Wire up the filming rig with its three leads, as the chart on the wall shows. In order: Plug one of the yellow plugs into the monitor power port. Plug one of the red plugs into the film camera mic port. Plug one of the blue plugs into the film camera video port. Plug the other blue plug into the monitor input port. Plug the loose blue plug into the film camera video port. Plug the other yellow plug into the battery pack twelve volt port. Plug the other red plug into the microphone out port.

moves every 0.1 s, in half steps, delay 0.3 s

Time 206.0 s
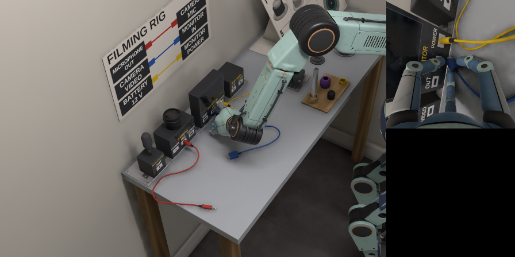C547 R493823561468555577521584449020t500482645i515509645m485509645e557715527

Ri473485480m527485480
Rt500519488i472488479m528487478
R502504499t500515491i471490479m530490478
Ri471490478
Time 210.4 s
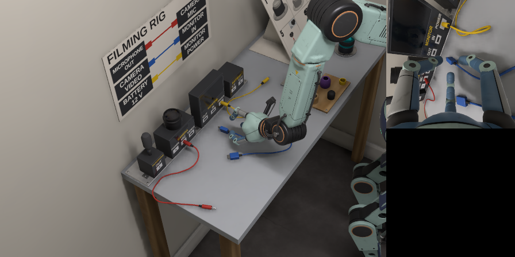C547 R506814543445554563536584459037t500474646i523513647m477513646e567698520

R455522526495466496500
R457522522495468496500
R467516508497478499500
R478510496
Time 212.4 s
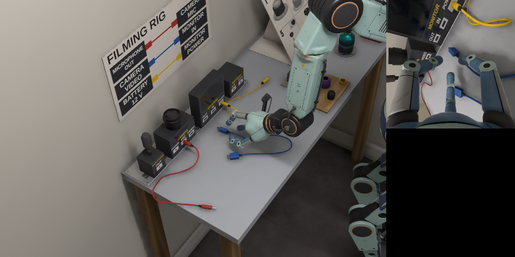C547 R502814539432557545548582468037t500474646i523513646m477513646e567696524

R466512514
R485514513
R499508513
R507504514
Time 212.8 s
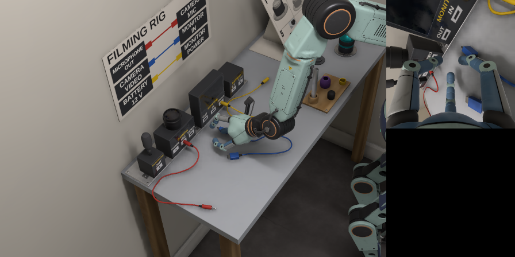C547 R490816539432557545548582468037t500474646i523513646m477513646e564701525

R511500517
R514498517i502503501
R514500517
R511502517
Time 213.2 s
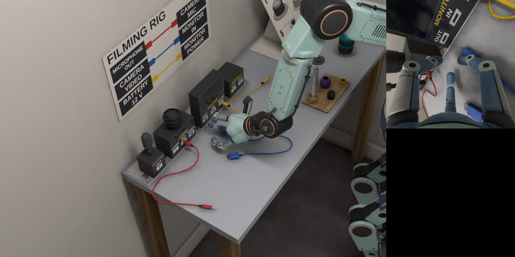C547 R491817543432557545548582469035t500474646i522511646m477513646e563701527

R507502510i502504501
Ri503504501
hold
Ri503505501
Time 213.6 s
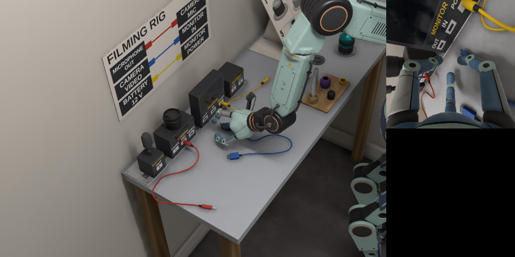C547 R493817546431557545548582469035t500474646i521511646m477513646e564700529

Ri504506502
R503502505
R506500508
R507500510i505506502
R507500510i505506502
R510502510i504506502
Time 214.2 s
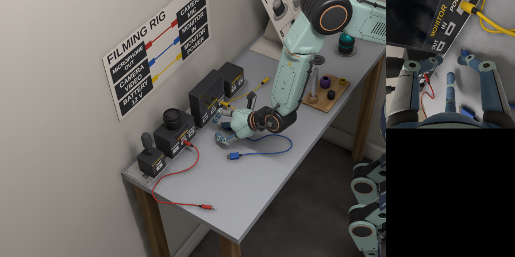C547 R494817547432557545548582469036t500474646i522512646m477513646e564699530

R511502512
hold
Ri505506502
hold
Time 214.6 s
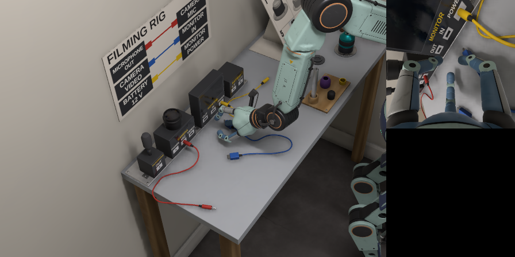C547 R496817549432557545548582469036t500474646i522512646m477513646e564699531

hold
R499496503
R498492504500502500500i505507501
R497494509500512500500i504505501
R496498515500524500500
R496504512500530500500i501500500
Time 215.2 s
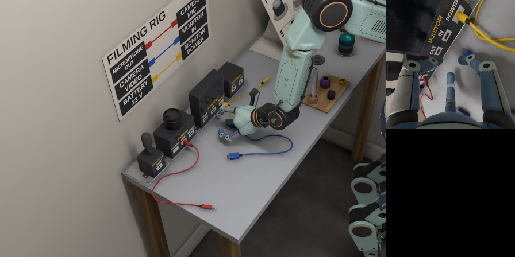C547 R496816549432557545548582468039t500474646i524515648m477513646e564698531

R496506508500528500500i500499500
R498508504500518500500i499499500
R499508503
R503506505i499501500
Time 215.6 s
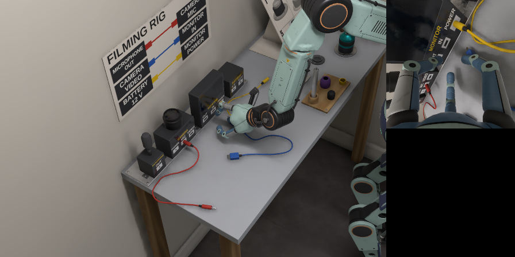C547 R495816552441557556542582460040t500474646i526516647m477513646e563700529

R506502508
R506502513
R508502512i501504501
R507504510
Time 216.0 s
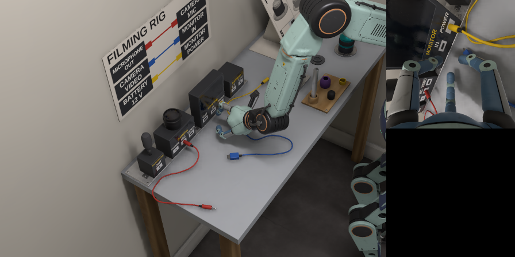C547 R496817553444558560540582458036t500474646i523512646m477513646e563701529

R506504508
Ri504505502
Ri505506502
Ri506507502
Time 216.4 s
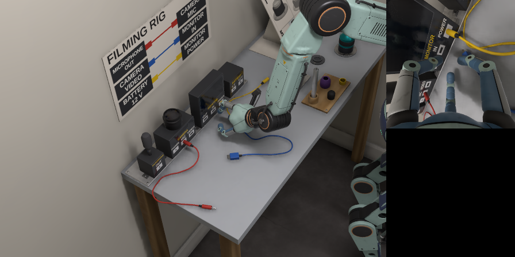C547 R497817555444557560540582458034t500474646i520511645m477513646e563701530

Ri507507503
hold
R496502498i508508503
R491504494i509508503
R490506492i508508503
R488508493
R487510495i505510502
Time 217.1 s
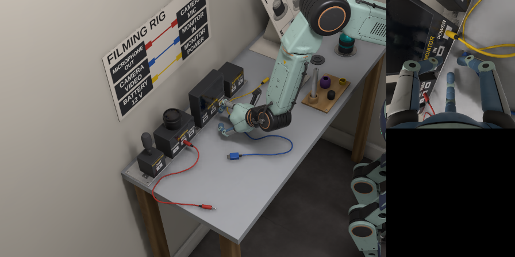C547 R497817555444557560539582458036t500474646i522512646m477513646e563701530

R487512495i503510502
R487514495i501510502
R487516495
R487516495i497512501
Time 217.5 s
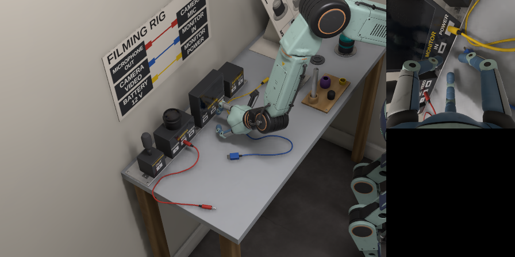C547 R495818554444558560540582459040t500474646i529509647m477513646e562702529

R488514496i494513501
Ri492515500
Ri492516501
Ri494518501
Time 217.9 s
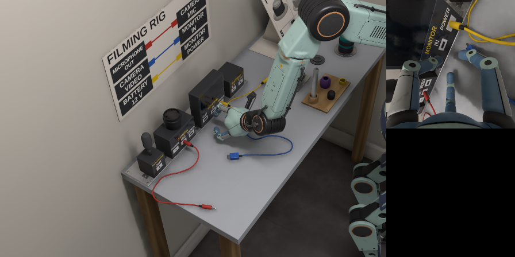C547 R493818552445558560541582459041t500474646i532506647m477513646e562704528

Ri497519501
Ri500520501
Ri503521502
Ri507520503
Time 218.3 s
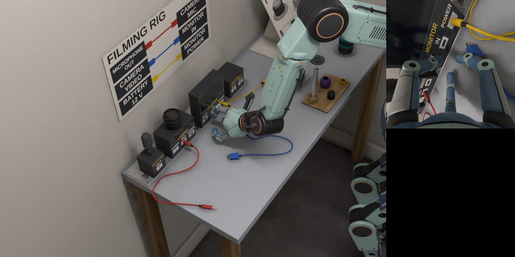C547 R492819552445558560541582459033t500474646i520507646m477513646e561704528

Ri506503501
Ri504499501
Ri504497501
R500494500500502500500i502497500
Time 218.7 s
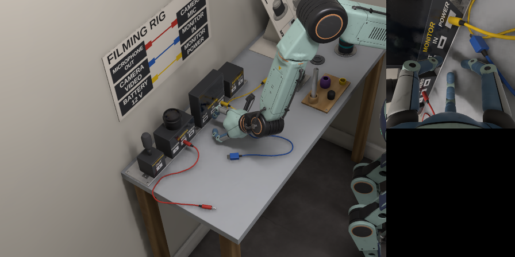C547 R492820552444558560540582458039t500474646i518523646m477513646e561705528

R504478499500508500500i503493500
R511470505501516502500i501493499
R520474518501526502500
R527486525500534500500i499498500
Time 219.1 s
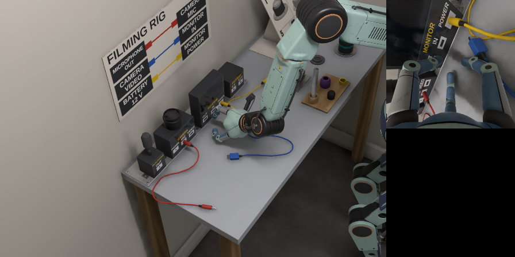C547 R493818552446558561539582457039t500474646i522518647m477513646e562704528

R528496524500538500500
R525504519500536500500
R518510517500534500500
R512514511502528499500
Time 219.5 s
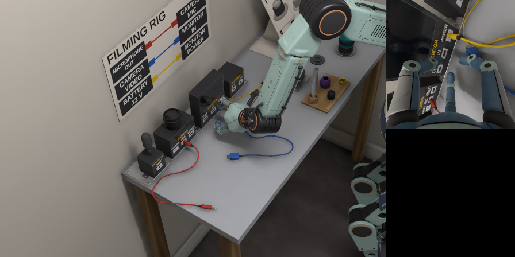C547 R498814557458557571529582450037t500474646i523514646m477513646e563703527

R506520506502516499500
R498518501500506500500
R493512497
R488504493
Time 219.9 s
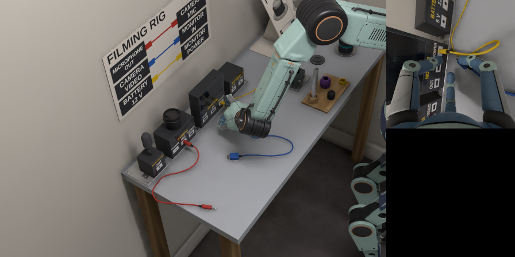C547 R502817560476557578517582445037t500474646i523513647m477513646e560708527

R486502493500498500500
R486502493500494500500
R488504493500492500500
R490504490500488500500
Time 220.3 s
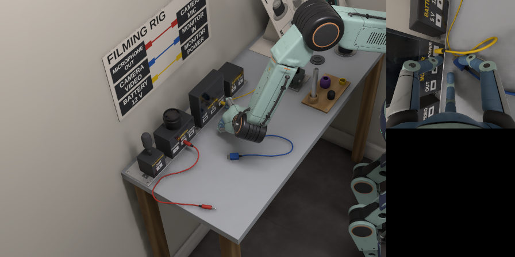C547 R500819559476557579517582445037t500474646i523513647m477513646e559710526

R488504482500480500500
R484502477498474501500i500503500
R485502474498470501500
R488502475500468500500i499505500
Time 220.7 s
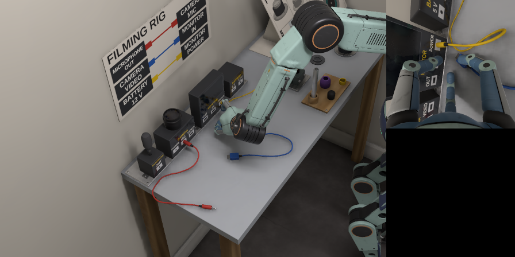C547 R497819556469557576522582447036t500474646i523510646m477513646e559710525

R489500473500468500500
R494500480498474501500i500501500
hold
R499500498500496500500i501499500
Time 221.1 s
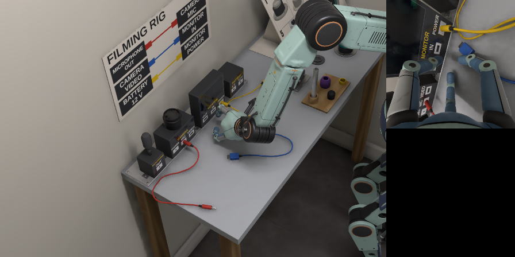C547 R494819551454557568533582453037t500474646i522514646m477513646e561707524

hold
Ri500499500
R506494501500504500500t500502499i498498499m502499499
R521480503500514500500t500508497i489493496m511494496
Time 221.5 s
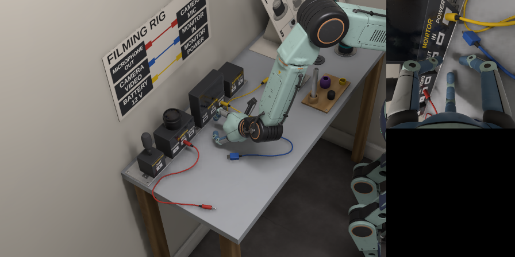C547 R493819549448557563537582456037t500474646i523514646m477513646e561706525

R533474506500524500500t500502499i497498499m503498499
R541478514500530500500t500511496i486492494m514492494
R539490522500534500500t500499501i501500501m499500501
R535506530500532500500t500508498i490494496m510494496
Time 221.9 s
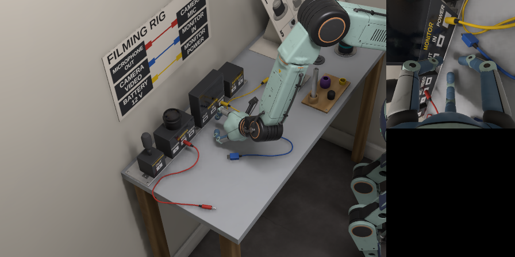C547 R496817550452557567533582453026t500478645i518510645m482511644e563703524

R522518533502528499500t500495503i507504504m493504504
R504524531502520499500
R492524524500512500500
R490522521500506500500t500498501
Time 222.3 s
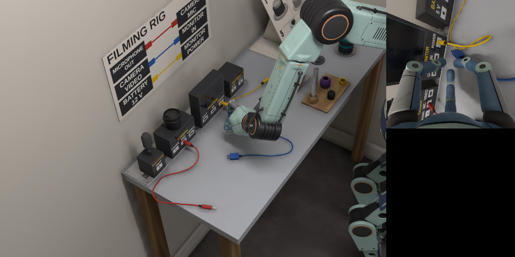C547 R504816555469557576521582447013t500483644i512507643m488507643e562705525

R493516514t500502499i498499499m502499499
R494510506t500511495i486492493m514492493
R498506501t500504500i496498500m503498500
Rt500501502m501500502
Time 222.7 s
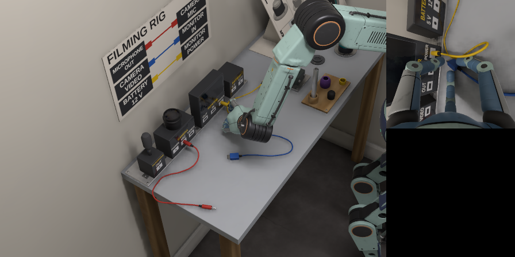C547 R503821561475557578517582445027t500478646i519511646m481511646e559710527

R502502499t500498503i506504503m494504503
R502504499t500502501
Rt500504500
Rt500501499i498499499m503499499
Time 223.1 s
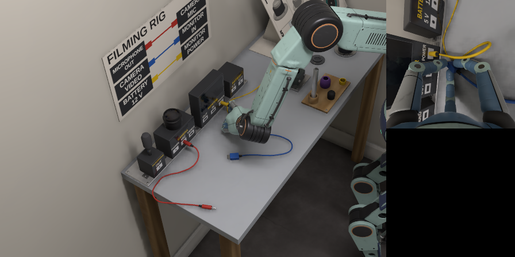C547 R503822561475557578517582446018t500483646i514508646m485508646e559711527

R500498500t500509495i485492493m515492493
R500494500t500519488i473485483m527485483
R499484496t500523486i471484479m529483479
R498476487t500512493i480491487m521489486
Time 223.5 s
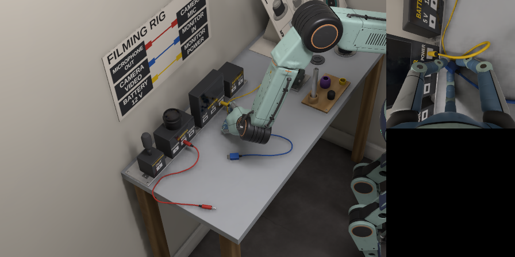C547 R503822561475557578517582446016t500486645i515508645m485509645e559711527

R499476484t500506497i480496488m521492487
Ri481497489m519493488
Rt500501500i485499492m515494491
Rt500504498i481497489m518491487
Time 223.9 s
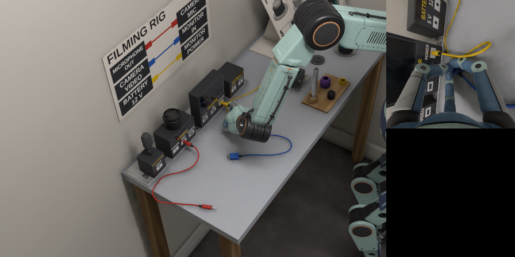C547 R503818559475557578517582445000t500499638i510498642m490503643e560707526

Rt500506496i478495485m521490484
Rt500489508i504510505m494505504
Rt500496504i491503498m507498497
Rt500506497i479495488m520490487
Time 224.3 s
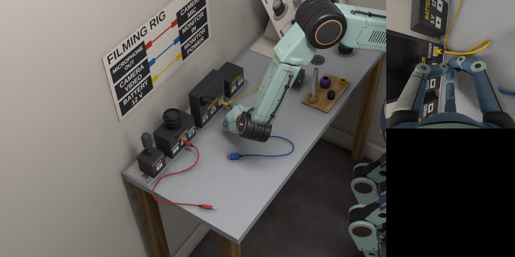C547 R503818558475557578517582445000t500499639i510498642m491504643e560707526

Rt500493504i501504502m498502502
Rt500496502i502502501m497502502
Rt500493503i505504503m494503503
Rt500501500i498500500m501500500
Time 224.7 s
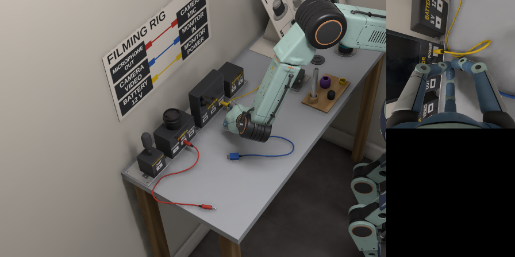C547 R503818558475557578517582445000t500495643i507503643m494504642e560707526

R510498490500510500500t500509496i488494494m511494494
R524498479500522500500t500517491i479488486m521488486
R519500482500518500500t500496502i503502502m497502502
R507500493
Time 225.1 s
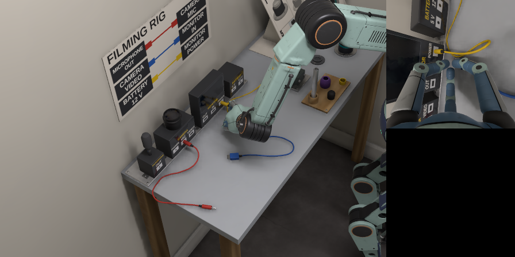C547 R504817558478557579515582445002t500492644i508504644m492505644e561708525

hold
Rt500497501m498501502
Rt500496500i504502501m497502501
R502492492t500489501i510505501m491505501
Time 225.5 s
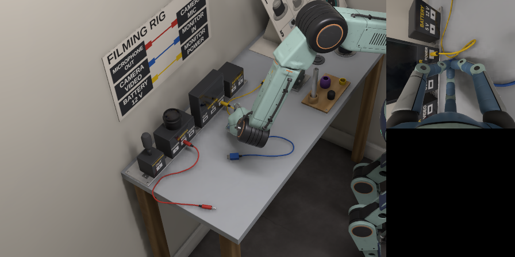C547 R507817556484557580511582444007t500489646i509506646m490506645e561709523

R504480478t500495500i504502500m496502500
R506474469t500489500i510506500m490506500
R506476467i507504500
R505484475
